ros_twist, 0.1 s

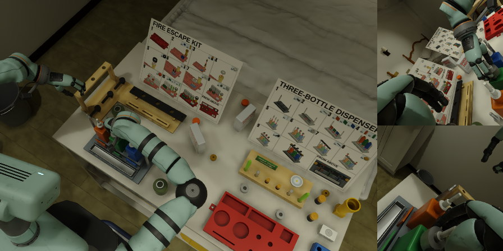R 470 87 157, 0 -1 -100, 18 98 -1, 24, tips 12 21 104, 20 59 105, 5 57 105. L 491 252 265, 14 -16 -98, -63 75 -21, 27, tips 12 -20 104, 20 -58 105, 5 -59 105. Base. Camera 203 -406 1192, 38 25 -89, 54 -84 0

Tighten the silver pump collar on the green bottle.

right_twist: {linear: {x: 0.006, y: 0.004, z: -0.008}, angular: {x: -0.03, y: -0.04, z: -1.96}}
right_gripper: {position: 0.010}
right_thumb: {thumb_x: 0.000, thumb_y: 0.000, thumb_z: 0.000}
right_index: {index_x: 0.000, index_y: 0.000, index_z: 0.000}
right_middle: {middle_x: 0.000, middle_y: 0.000, middle_z: 0.000}
left_twist: {linear: {x: 0.001, y: 0.004, z: -0.001}, angular: {x: 0.00, y: 0.00, z: 0.00}}
left_gripper: {position: 0.027}
left_thumb: {thumb_x: 0.000, thumb_y: 0.000, thumb_z: 0.000}
left_index: {index_x: 0.000, index_y: 0.000, index_z: 0.000}
left_middle: {middle_x: 0.000, middle_y: 0.000, middle_z: 0.000}
cmd_vel: {linear: {x: 0.000, y: 0.000}, angular: {z: 0.00}}
